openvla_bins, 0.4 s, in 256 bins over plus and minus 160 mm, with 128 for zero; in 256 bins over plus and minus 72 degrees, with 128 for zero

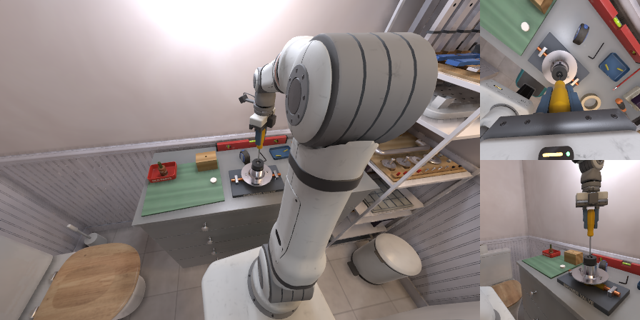R 81 -81 646, 0 71 70, 54 -59 60, 27. Base. Camera 664, 0 -71 -70

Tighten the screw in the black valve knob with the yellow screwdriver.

127 129 129 128 74 74 0 128 128 128
